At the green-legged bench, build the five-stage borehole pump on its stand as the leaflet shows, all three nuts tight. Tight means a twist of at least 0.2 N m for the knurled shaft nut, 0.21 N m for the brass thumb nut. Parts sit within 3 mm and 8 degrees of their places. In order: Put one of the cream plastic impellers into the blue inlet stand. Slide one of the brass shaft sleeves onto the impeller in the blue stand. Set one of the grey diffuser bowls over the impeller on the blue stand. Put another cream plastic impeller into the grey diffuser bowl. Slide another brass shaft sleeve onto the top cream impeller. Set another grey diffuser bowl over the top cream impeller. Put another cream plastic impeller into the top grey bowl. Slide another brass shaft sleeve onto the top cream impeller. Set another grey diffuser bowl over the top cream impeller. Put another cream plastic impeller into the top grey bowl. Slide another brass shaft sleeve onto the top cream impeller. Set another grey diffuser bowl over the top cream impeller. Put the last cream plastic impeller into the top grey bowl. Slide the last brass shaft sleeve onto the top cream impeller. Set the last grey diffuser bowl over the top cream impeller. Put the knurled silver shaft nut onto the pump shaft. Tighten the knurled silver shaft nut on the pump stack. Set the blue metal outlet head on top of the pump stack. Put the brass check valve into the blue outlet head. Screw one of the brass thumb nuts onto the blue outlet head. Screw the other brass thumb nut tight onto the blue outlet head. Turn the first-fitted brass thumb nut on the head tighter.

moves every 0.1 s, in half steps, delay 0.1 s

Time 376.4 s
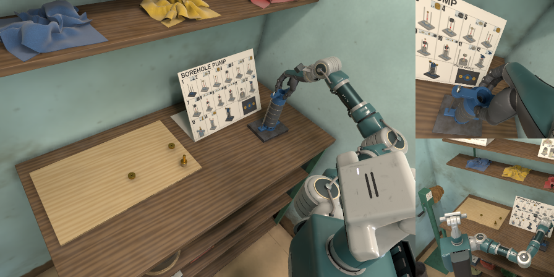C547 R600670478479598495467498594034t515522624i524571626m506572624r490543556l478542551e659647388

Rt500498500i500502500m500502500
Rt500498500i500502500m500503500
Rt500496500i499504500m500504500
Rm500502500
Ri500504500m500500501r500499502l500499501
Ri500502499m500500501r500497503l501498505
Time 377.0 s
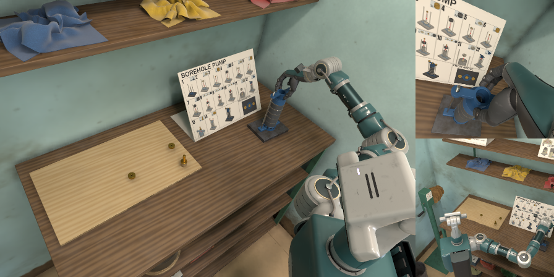C547 R601670478479598496467497594043t515518624i524575626m506576624r490543556l478542551e659647388

Rr500498506l500499503
R498498497r500499504l501498504
Rm501501500l501498503
Rr500500502
Rr500500502l500500502
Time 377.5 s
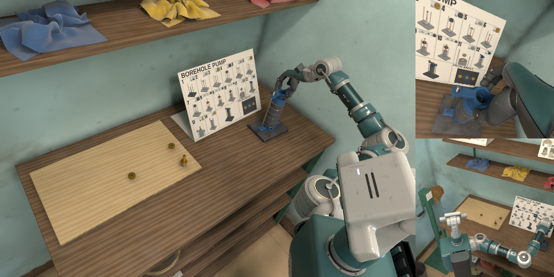C547 R601670478479598496467497594045t515517624i524577625m506576625r490540562l479538557e659647388

R498496497i500499500r500500502
R498478497r500500502l500500501
R494460495t500503500i500498500m500498500r500500503l500500502
R466454477500504497500t500509500i500493500m500492500
R434462456500506497500t500511500i500488500m500489500e493480507
R409484440501508494500t501503500i500499500m500499500r499500500l500501500e491478509
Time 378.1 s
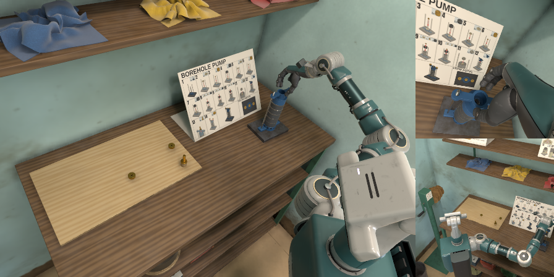C547 R599664476480598496468497595039t515520624i524575625m507574625r490540566l478539560e658643389

R402506435501510494500t501507498i500497499m499498499r500500497l501501498e490480510
R400524434501510494500t500502500i500497500m500497500r500500499l501500500e485484516
R403530434501510494500t500502500i500497500m500498500e478484524
R404536436501510494500t500503500i500497500m500498500r500500499l500500499e471486531
R404540436500508493500t500501500i500498500m500498500r500500501l500500501
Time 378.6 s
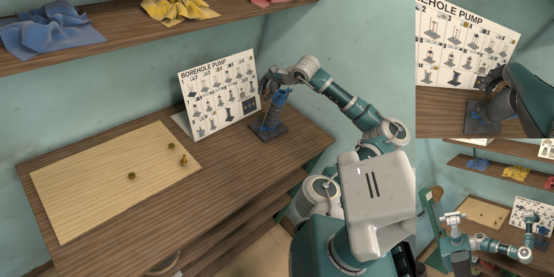C547 R575665461484599499476498597023t515528624i524567625m506567625r490540565l479539559e656638391

R404540436498508494500t500502500i500499500m500499500l500500499
R404538436499510496500t500499501l500500501
R406538435499510496500t500501500e426500558
R405538433501510494500t500506499i500497500m500497500r500500498l500500499e417510563
R406538435501510494500t500499500i500499500m500499500r500500501l501500500e404514562
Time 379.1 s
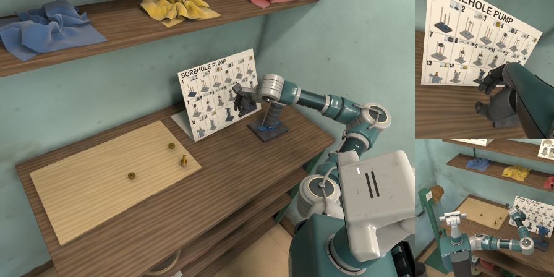C547 R552675445489599500484499599021t515529624i524565625m506566625r490540566l479539559e643635404

R406538435498510494500r500500501e393524560
R406540435498508494500r500500501l500500501
R406538435499508496500
R409540435500510493500
R409538435498510494500
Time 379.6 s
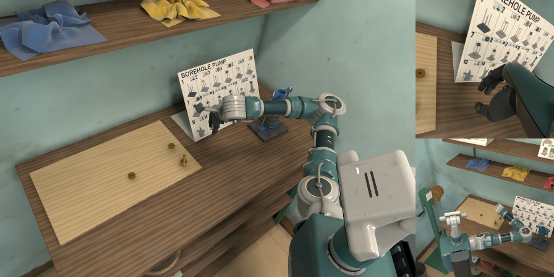C547 R528685429494600500492499600021t515529624i524564625m506565625r490540566l479539560e614642418

R412538436498508494500
R418534441499508496500
R435528451500508497500
R455518466500506497500
R479508481
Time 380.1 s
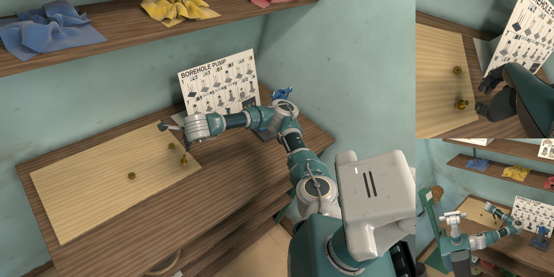C547 R506694415499600500500500600021t515528624i524564625m506565625r490540566l479539560e583655421

hold
hold
hold
hold
hold
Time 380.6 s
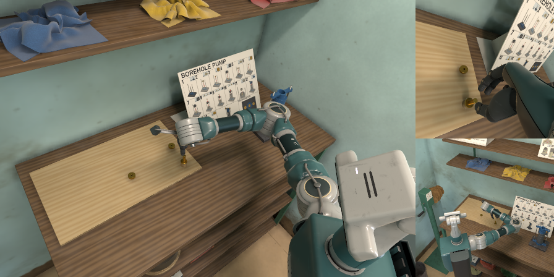C547 R503696413500600500501500600021t515528624i524564625m506565625r490540566l479539560e578657420

R503498498
hold
hold
R503500498
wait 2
R503510498
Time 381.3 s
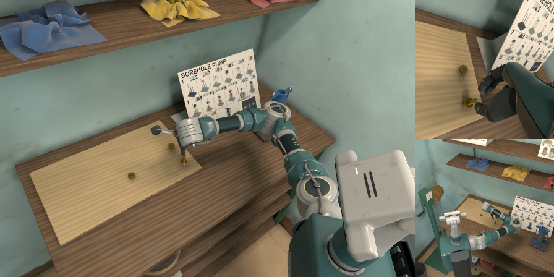C547 R504696413500600500501500600021t515528624i524564625m506565625r490540566l479539560e579657421

R506524498
R509536499
R509540499
R506536498
R503526498
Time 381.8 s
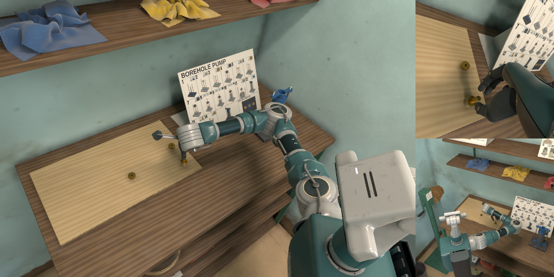C547 R505702413500600500501500600021t515528624i524564625m506565625r490540566l479539560e581658421

R502512499
R502504499
hold
Rt500503500i500498500m500498500
Rt500505500i500496500m500496500
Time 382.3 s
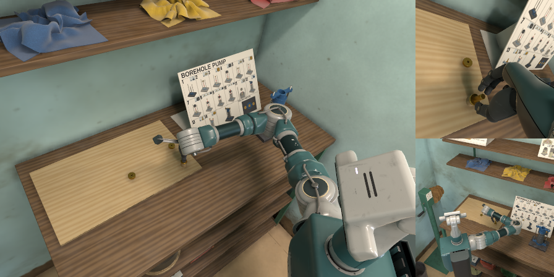C547 R505706413500600500501500600021t515528624i524564625m506565625r490540566l479539560e581659421

Rt500505500
Rt500505500i500496500m500496500
Rt500504500i500496500m500496500
Rt500504500i500496500m500496500
Rt500504500i500496500m500496500
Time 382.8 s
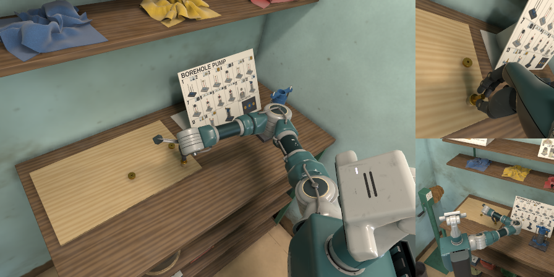C547 R505706413500600500501500600009t515535624i524559625m506560625r490540566l479539560e581659421

Rt499500500i500495500m500496500
Rt500502499i500499500m499500500
Rt500506498i499499499m500499499r500500499l500500499
Rt501511496i499498498m500498498r500500497l501500497
Rt501509497m500497498
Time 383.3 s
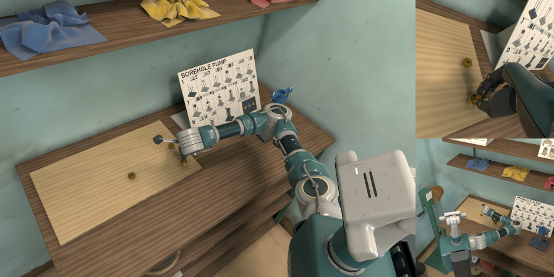C547 R505706413500600500501500600005t515537624i524556625m506557625r490540566l478539559e581658421

Ri499496499m500496499r500500497l501501497
R502498496r500500497l501500497
Rm500496498r500500497
Rr500500497l500500498
hold
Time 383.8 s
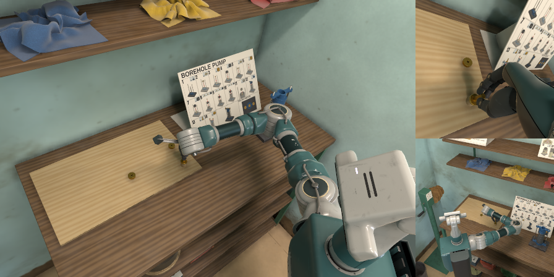C547 R505706413500600500501500600004t515538624i524557625m506557625r491540561l479539555e581659421

R502488499r500501497l500500498
R504470499
R520452510t500507498l500501498
R547444528r499501498
R569440544
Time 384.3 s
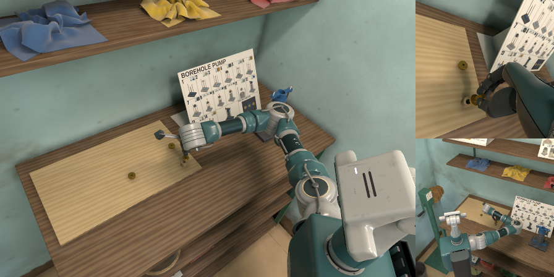C547 R507700415500600500501500600004t515538624i524556625m506557624r491541558l479540552e582657421

R579442551
R583444553r500502499l500501499
R580444553
R580442553
R582442552e596468475
